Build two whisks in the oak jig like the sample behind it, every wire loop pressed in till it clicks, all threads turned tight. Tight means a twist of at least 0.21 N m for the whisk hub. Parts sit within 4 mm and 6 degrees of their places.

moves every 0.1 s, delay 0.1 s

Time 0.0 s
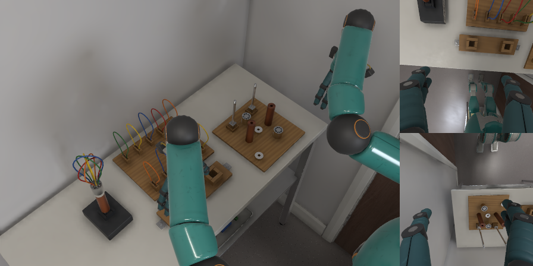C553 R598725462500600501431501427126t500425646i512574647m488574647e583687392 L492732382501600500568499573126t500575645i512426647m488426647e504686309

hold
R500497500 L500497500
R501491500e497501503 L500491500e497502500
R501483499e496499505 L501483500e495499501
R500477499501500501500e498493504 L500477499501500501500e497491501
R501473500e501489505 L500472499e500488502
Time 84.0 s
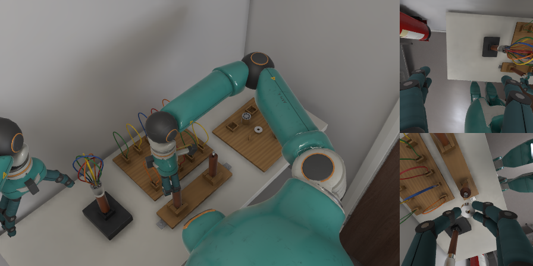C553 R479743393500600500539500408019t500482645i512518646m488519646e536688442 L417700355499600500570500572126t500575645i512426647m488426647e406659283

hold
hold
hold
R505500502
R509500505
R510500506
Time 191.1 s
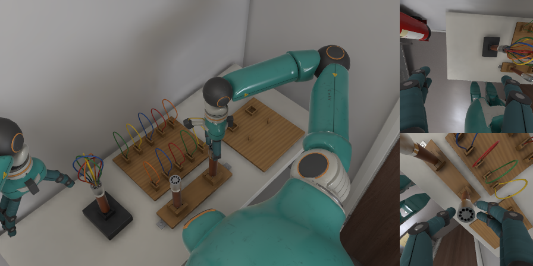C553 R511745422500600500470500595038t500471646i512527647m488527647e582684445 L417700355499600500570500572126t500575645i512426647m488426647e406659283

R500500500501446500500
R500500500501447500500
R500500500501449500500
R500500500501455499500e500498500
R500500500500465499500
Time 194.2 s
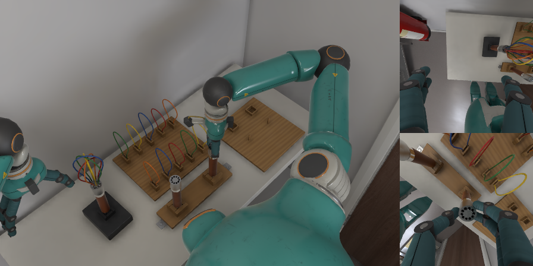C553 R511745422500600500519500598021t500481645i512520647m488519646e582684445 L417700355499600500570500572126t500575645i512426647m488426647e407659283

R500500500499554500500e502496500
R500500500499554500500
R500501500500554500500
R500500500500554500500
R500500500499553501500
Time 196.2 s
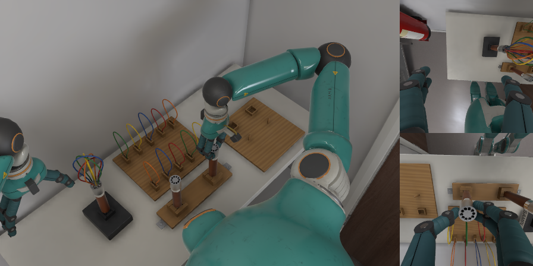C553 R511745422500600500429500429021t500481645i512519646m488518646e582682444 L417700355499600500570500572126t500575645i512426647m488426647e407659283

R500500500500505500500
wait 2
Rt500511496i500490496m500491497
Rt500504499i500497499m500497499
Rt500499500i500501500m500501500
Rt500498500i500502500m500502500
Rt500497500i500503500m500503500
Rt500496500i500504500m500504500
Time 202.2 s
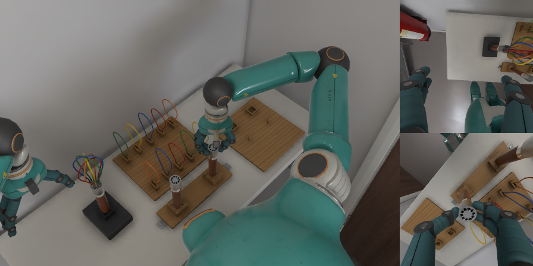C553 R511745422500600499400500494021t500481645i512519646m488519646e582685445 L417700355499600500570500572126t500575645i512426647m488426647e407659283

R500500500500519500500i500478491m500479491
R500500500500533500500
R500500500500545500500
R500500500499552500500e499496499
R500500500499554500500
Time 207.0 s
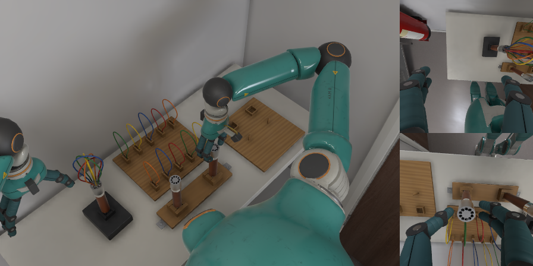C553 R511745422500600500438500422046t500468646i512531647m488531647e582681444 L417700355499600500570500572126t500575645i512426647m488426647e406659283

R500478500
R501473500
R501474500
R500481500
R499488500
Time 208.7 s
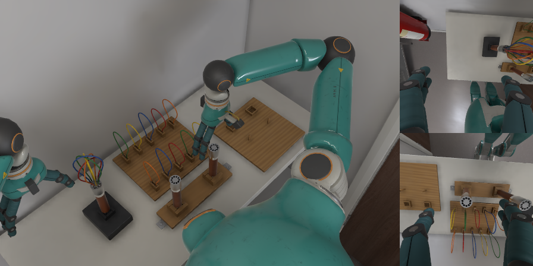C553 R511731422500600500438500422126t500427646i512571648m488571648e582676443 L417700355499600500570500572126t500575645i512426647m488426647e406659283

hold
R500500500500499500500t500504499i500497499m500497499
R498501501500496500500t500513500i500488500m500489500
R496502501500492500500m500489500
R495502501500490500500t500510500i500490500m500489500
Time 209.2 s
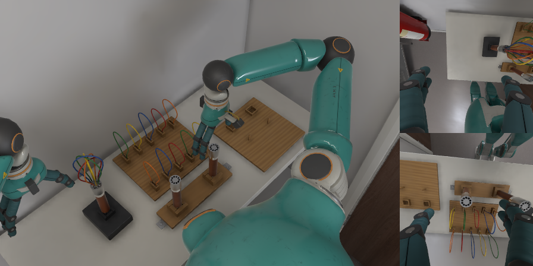C553 R510732423500600499443500418111t500435646i512563647m488564647e582677444 L417700355499600500570500572126t500575645i512426647m488426647e406659283

R495502502500489500500t500507499i500490499m500489499
R493503503500486500500t500506500i500490500m500489500
R491504502501483500500t500506500i500489500m500489500
R491504502501482500500t500507500i500488498m500488497
R491504503500481500500t500507500i500489495m500488493e491501501
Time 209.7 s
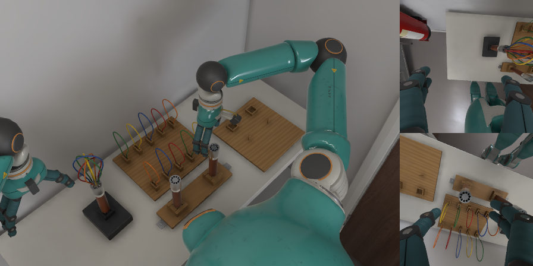C553 R506733424500600500467500406085t500445646i512547647m488547646e577679445 L417700355499600500570500572126t500575645i512426647m488426647e406659283

R490504503500480500500t500508500i500488489m500487487
R489504503500480500500t500508498i500488486m500488487
R490506502500479500500t500509495i500489489m500489491
R490505503501479500500t500509491i500490494m500490496
R490504503501479500500t500510488i500490498m500494499
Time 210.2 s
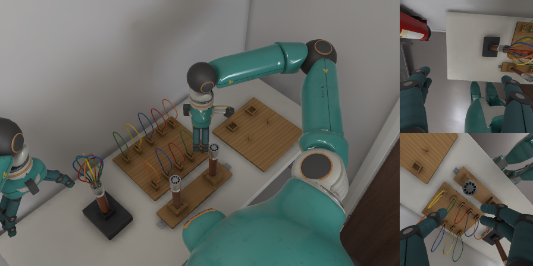C553 R500736425500600500506500400052t500459641i512528631m488527631e572681446 L417700355499600500570500572126t500575645i512426647m488426647e407659283

R490504503500480500500t500511489i500495500m500495500
R489505503500480501500t500509493i500495500m500495500
R489505503500479501500t500507497i500497500
R490504503500479500500t500506499
R490504502501479500500t500505500
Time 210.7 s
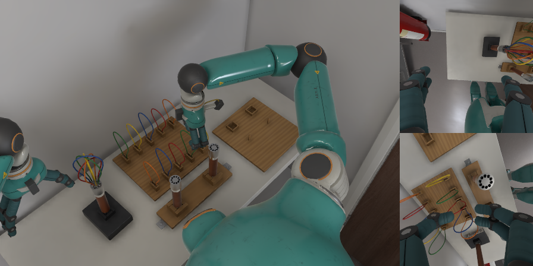C553 R495738427500600499543499410031t500473629i512521631m488521631e567684447 L417700355499600500570500572126t500575645i512426647m488426647e407659283

R490505502501479500500t500504500
R490505503500479500500t500504499i500498499m500498499
R490505503500480500500t500500499i500499500m500499500
R490505502500481500500t500502499i500498499m500498499
R491505502501482500500t500501500i500500501m500501500
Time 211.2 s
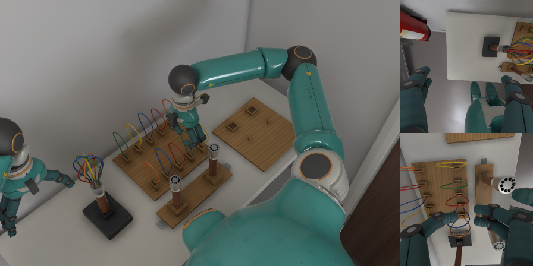C553 R489741428500600499574499433025t500477629i512519630m488519630e561687447 L417700355499600500570500572126t500575645i512426647m488426647e407659283

R492505503501483500500t500502501
R493505503500485500500
R493505502500486500500
R494505501500488501500
R495505501500490501500
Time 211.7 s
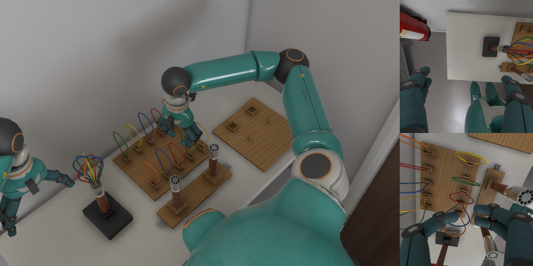C553 R485744429500600499590500456024t500479630i512520631m488520630e558689447 L417700355499600500570500572126t500575645i512426647m488426647e407659282

R495505501500491500500
R496505501500492500500
R497505501500495500500
R499504501
R500504500500499500500
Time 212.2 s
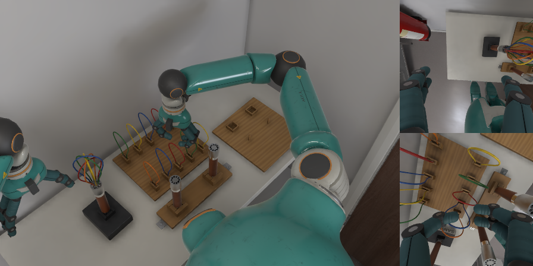C553 R484747430500600499594499467024t500479630i512520631m488520630e556691447 L417700355499600500570500572126t500575645i512426647m488426647e407659283

R500504500
hold
R500501500
hold
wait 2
R499507500500499500500
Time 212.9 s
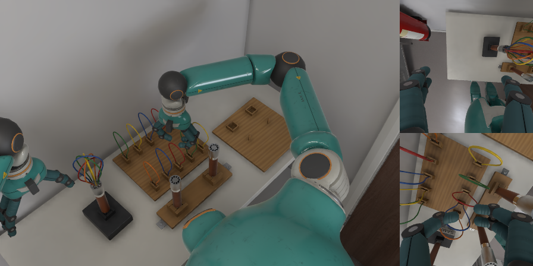C553 R484748430500600499595500467024t500479630i512520631m488520630e556692447 L417700355499600500570500572126t500575645i512426647m488426647e407659282

R498513500
R498514499500499500500
R499512499
R500510500e500501500
R500508500
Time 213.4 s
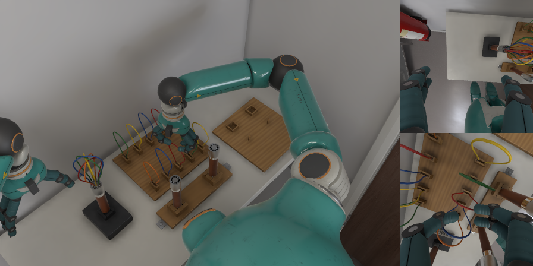C553 R483754429500600499595499469024t500479630i512520631m488520630e556694447 L417700355499600500570500572126t500575645i512426647m488426647e407659283

hold
hold
hold
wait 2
R501501500
hold
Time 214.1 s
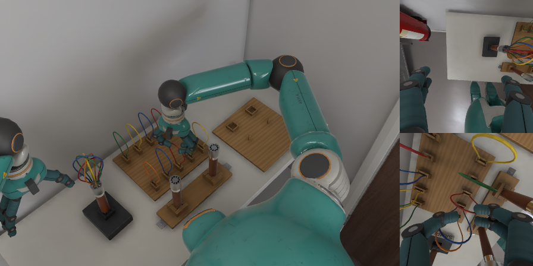C553 R483755430500600499595500469024t500479630i512520631m488520630e556694447 L417700355499600500570500572126t500575645i512426647m488426647e407659283

R500501499
hold
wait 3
Rt500505500i500494499m500495500
hold
Ri500495500
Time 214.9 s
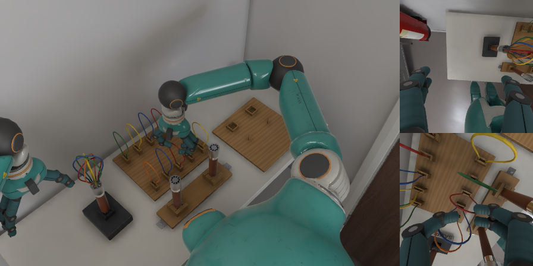C553 R483756429500600499595500469019t500481630i512517631m488518630e556695447 L417700355499600500570500572126t500575645i512426647m488426647e407659283

Rt500503500i500495500m500495500
Rt500503500i500495500m500495500
Rt500503500i500495500m500495500
Rt500504500i500495500m500495500
Rt500504500i500495500m500495500
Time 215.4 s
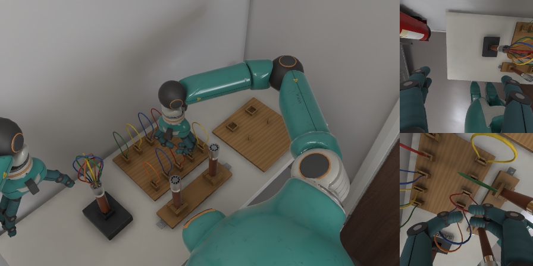C553 R483756429500600499595500469007t500486630i512510631m488511630e556695447 L417700355499600500570500572126t500575645i512426647m488426647e407659283

Rt500504500i500495500m500495500
Rt500504500m500495500
Rt500505500
Rt500500499m500499500
R500496500t500502498i500497499m500498499
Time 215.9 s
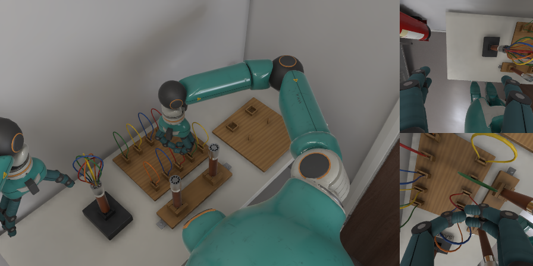C553 R483755429500600499595500469000t500492630i512505631m488504631e556695447 L417700355499600500570500572126t500575645i512426647m488426647e407659283

R501488500t500503497i500497498
R500480500m500498499
R500476500t500502499i500499499
R500469500
R500461500
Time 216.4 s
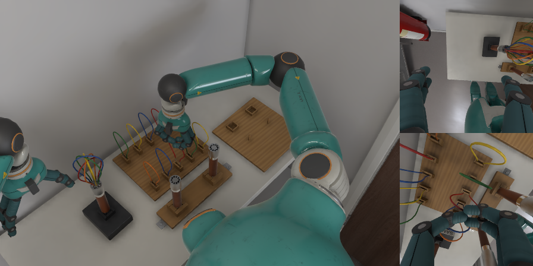C553 R483747429500600499595500469000t500493629i512504630m488503630e556689447 L417700355499600500570500572126t500575645i512426647m488426647e407659283

R500454499500498500500
R501451497500495500500
R501452492500489500500
R501454484500479500500e492476496
R501464477501470499500e493474495
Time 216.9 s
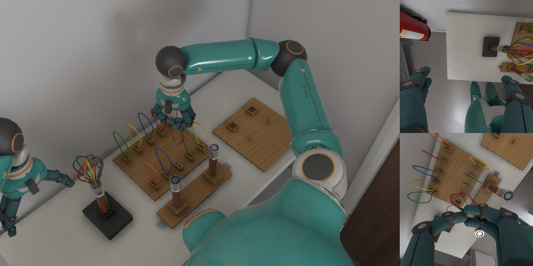C553 R483721427499600499598500481000t500493629i512504630m488503630e554677445 L417700355499600500570500572126t500575645i512426647m488426647e407659283

R502479472501463499500e493483496
R503488469500460500500e491492497
R503493469500459500500e492489496
R502493469500458500500e491488495
R502493469500459500500e488493496
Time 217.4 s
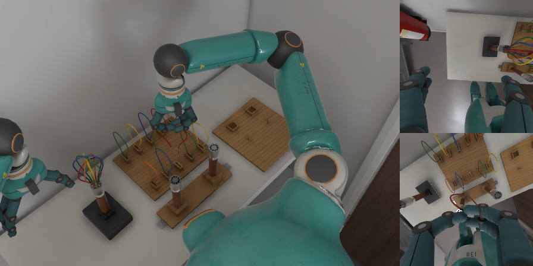C553 R485711411500600500587500550000t500493629i512504630m488503630e550670443 L417700355499600500570500572126t500575645i512426647m488426647e407659282

R502497471500462500500
R502498475500468500500i500498499
R502497479500473500500e492492496
R502500484500478499500e496490496
R501502489500485500500e496496497
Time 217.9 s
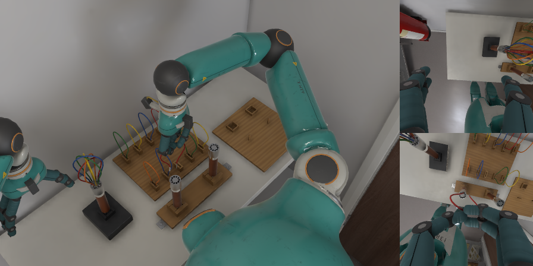C553 R486710398500600500541500591000t500493629i512504630m488503630e544667441 L417700355499600500570500572126t500575645i512426647m488426647e406659283

R500505494499493500500e498502500
R500506498499498500500
R500503500
R500500501500500500500
hold
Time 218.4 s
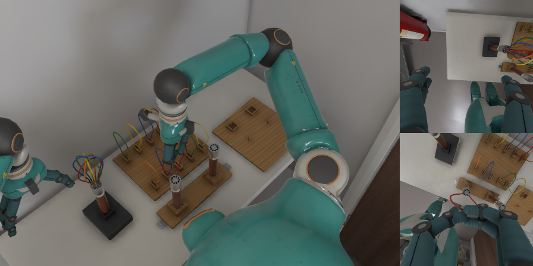C553 R486711395500600499532501595000t500493629i512504630m488503630e543668441 L417700355499600500570500572126t500575645i512426647m488426647e407659283

R500501500
Rt500502499
hold
hold
R499501500499503499500
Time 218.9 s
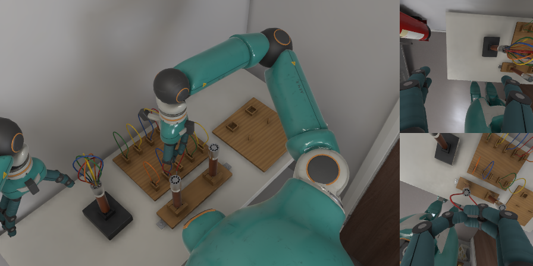C553 R486712395500600499532501595000t500493629i512504630m488503630e543668441 L417700355499600500570500572126t500575645i512426647m488426647e407659283

R499502501499506498500
R499502502498506498500
R499502501498505498500
R499503500
R500505500
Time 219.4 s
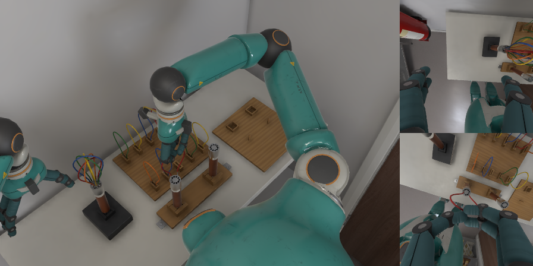C553 R485713396503600497540502592000t500493629i512504630m488503630e543669441 L417700355499600500570500572126t500575645i512426647m488426647e407659283

R500505500
R500505500
R500505500
R500504500
R500502500
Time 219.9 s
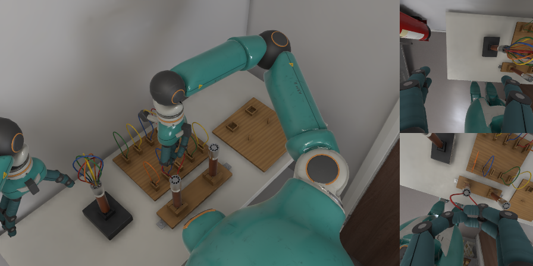C553 R485716396503600497540502592000t500493629i512504630m488503630e543670442 L417700355499600500570500572126t500575645i512426647m488426647e407659283

R500501500
hold
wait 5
R500501500
R500503500t500506496i500495497m500496497
R500507500t500511492i500491494m500492494
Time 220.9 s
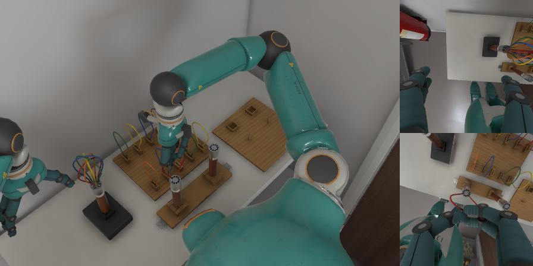C553 R486716396503600497540502592000t500493629i512504630m488503630e543671442 L417700355499600500570500572126t500575645i512426647m488426647e407659283

R500508500t500514490i500488492m500489493
R500509500
R500511500m500492495
R500512500
R501512501
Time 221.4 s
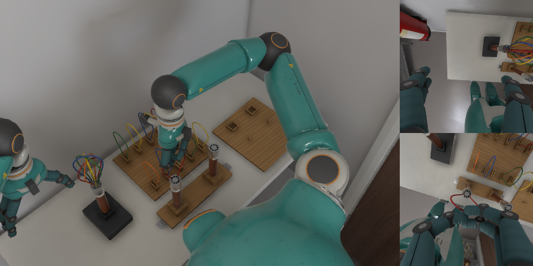C553 R485718395502600497540502592000t500495626i512505628m488499627e543672442 L417700354499600500570500572126t500575645i512426647m488426647e407659283

hold
hold
hold
R501505501t500510494i500489496m500496497
R501501501t500500499i500499500m500506501
R500500501t500488504i500511502m500515503
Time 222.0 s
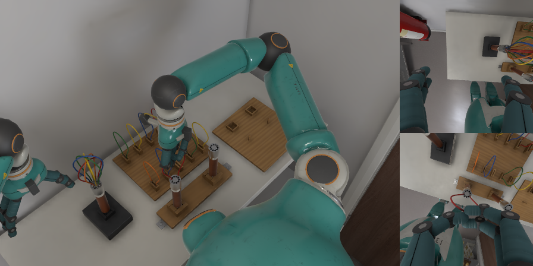C553 R485718396503600497540502592000t500494627i512505628m488501627e543672442 L417700355500600500570500572126t500575645i512426647m488426647e406660283

Rt500485503i500515502m500519503
Rt500484503i500516502
R500498500t500492501i500508501m500509501
R500487500t500498500
R499477501500503500500
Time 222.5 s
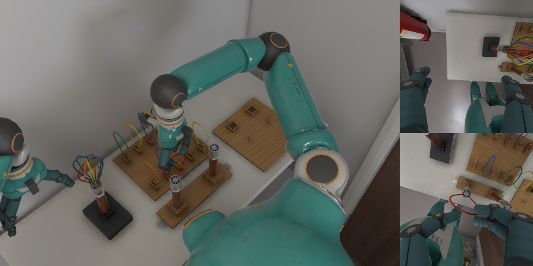C553 R485716396503600497540502592025t500478630i512520630m488520631e542671442 L417700355499600500570500572126t500575645i512426647m488426647e407659283

R494478506500514500500
R488486511500527500500
R484495515501537500500e500490497
R482502517501542500500e499492497
R481505518501545501500
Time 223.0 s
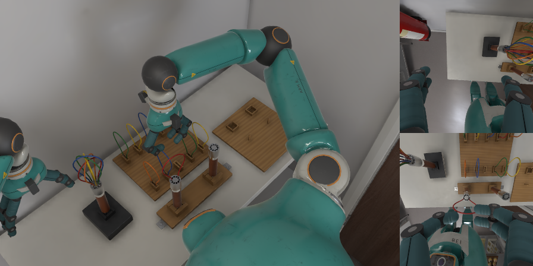C553 R479709402502600497580501559024t500479630i512520630m488520631e542665440 L417700355499600500570500572126t500575645i512426647m488426647e407659282

R481506518501544501500
R480505518501544500500
R481505518501543500500
R483508516501538500500
R487515512501530500500
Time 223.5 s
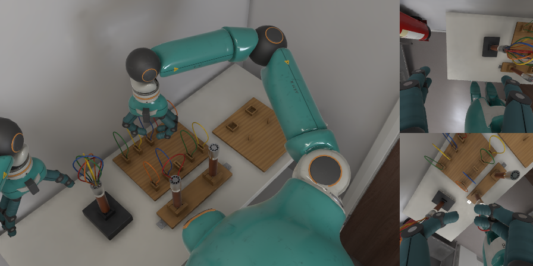C553 R469713411500600499599500484024t500479630i512520630m488520631e538664438 L417700355499600500570500572126t500575645i512426647m488426647e407659283

R492530507501518500500
R497545503500508500500
R499551500e499520506
R500549500
R500541500
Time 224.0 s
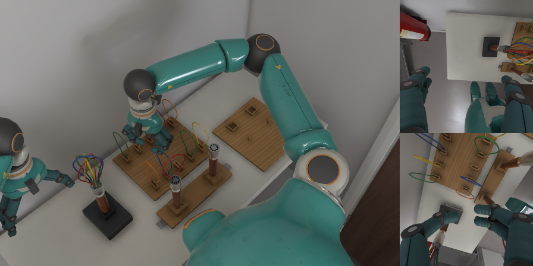C553 R467735413500600499595499467024t500479630i512520630m488520631e536674441 L417700355499600500570500572126t500575645i512426647m488426647e406660283

R500532499
R500522499
R500514500
hold
R500502500
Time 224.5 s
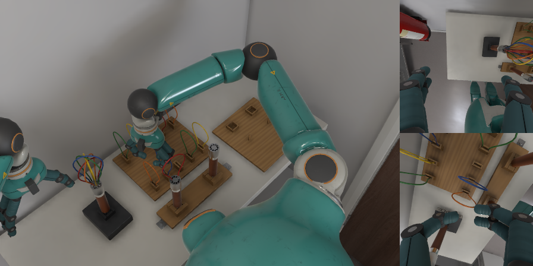C553 R467746413500600499595500468024t500479630i512520630m488520631e536679441 L417700355499600500570500572126t500575645i512426647m488426647e406659283

hold
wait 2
R498507499
R496513497
R496516497
R497514499500499500500
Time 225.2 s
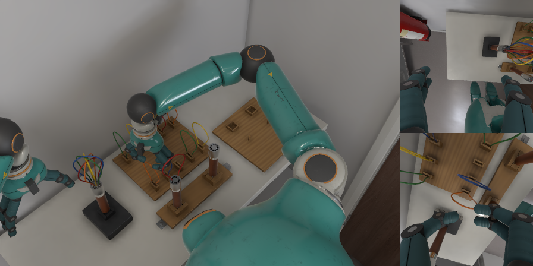C553 R466750412500600499595500468024t500479630i512520630m488520631e534682441 L417700355499600500570500572126t500575645i512426647m488426647e406659283

R499511499
R500508499
R501504500
hold
hold
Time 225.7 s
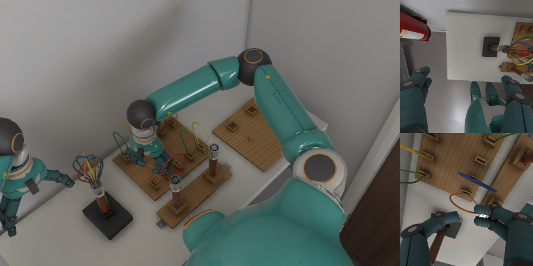C553 R466754412500600499595500468024t500479630i512520630m488520631e534683441 L417700355499600500570500572126t500575645i512426647m488426647e406659283

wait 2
Rt500507500i500495500m500495500
hold
Ri500495500m500495500
Rt500503500i500495500m500495500
Rt500502500i500495500m500495500
Rt500502500i500495500m500495500
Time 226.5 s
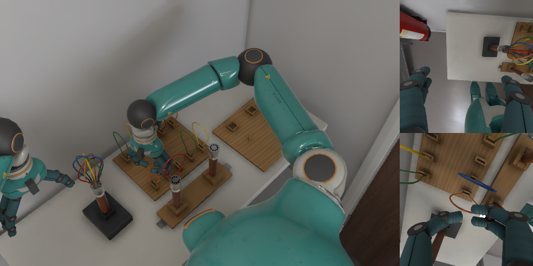C553 R466754412500600499595500468011t500486630i512514630m488514631e534683441 L417700355499600500570500572126t500575645i512426647m488426647e406659283

Rt500503500i500495500m500495500
Rt500504500i500495500m500495500
Rt500504500i500495500m500495500
Rt500504500i500495500m500495500
Rt500504499m500497500
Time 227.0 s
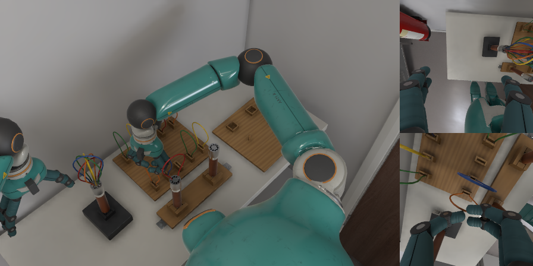C553 R466754412500600499595500468000t500491630i512507631m488506631e534683441 L417700355499600500570500572126t500575645i512426647m488426647e406659283

Rt500501498i500499499m500499499
R500496500t500503497i500497498m500497498
R500488500t500503498
R500479500
R500475500
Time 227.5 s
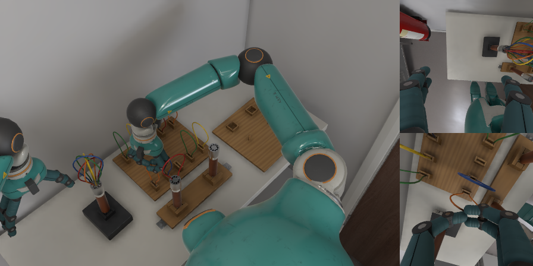C553 R466750412500600499595500468000t500493629i512504630m488503630e534681441 L417700355499600500570500572126t500575645i512426647m488426647e406659283

R500469500
R500459500
R500451500
R501449500
R502448499500502500500e502472493
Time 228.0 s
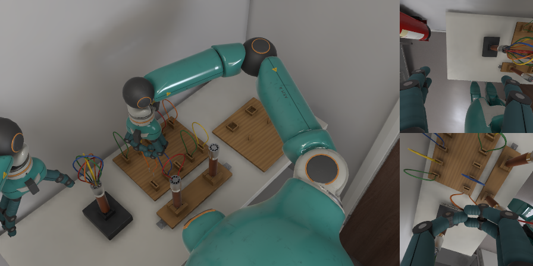C553 R465729412500600499595500468000t500493629i512504630m488503630e535670439 L417700355499600500570500572126t500575645i512426647m488426647e406659283

R503449497500504500500e503472492
R505448496500506500500
R506449495500507500500
R508450493499508500500
R509449491499510500500
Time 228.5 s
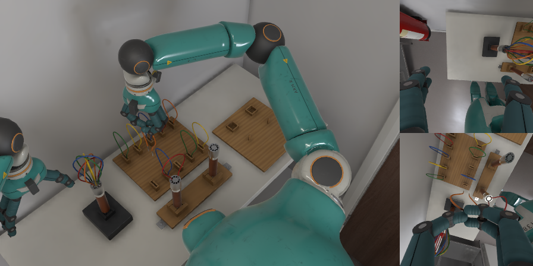C553 R468701410499600499591501459000t500493629i512504630m488503630e537657435 L417700355499600500570500572126t500575645i512426647m488426647e406659283

R513453488499515500500
R518460483499521500500
R522473480499524501500
R523487479499525501500
R521497481499524501500e520488498
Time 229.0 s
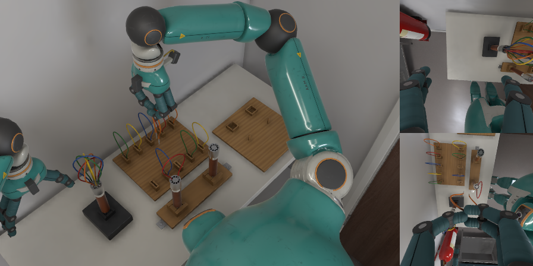C553 R477681402497600498572501430000t500494629i512504630m488503630e544646431 L417700354499600500570500572126t500575645i512426647m488426647e407659283

R517500484499520501500
R511502489499514501500
R506505494499507500500
R502505498
R500503500
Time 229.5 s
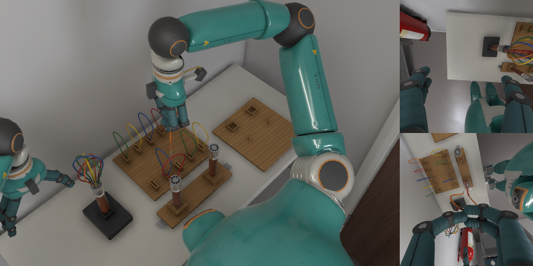C553 R483682395495600498551501414000t500494629i512504630m488503630e549643431 L417700355499600500570500572126t500575645i512426647m488426647e407659283

hold
hold
hold
hold
R501502501500500499500i500498499
R503504502501500498500
